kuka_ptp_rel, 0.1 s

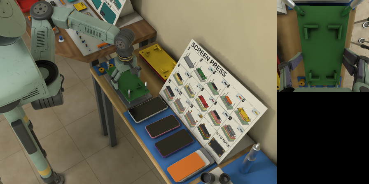R joints -74 104 86 130 76 84 34, 586 47 42, 0 0 -100, -100 0 0, 109. Torso joints 530. Camera 154 -799 1099, 32 55 -77, 86 -51 -1

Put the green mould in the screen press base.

PTP_REL {A1 0.18, A2 -0.55, A3 1.41, A4 0.14, A5 1.33, A6 -0.73, A7 -0.17}
GRIP(97.9)
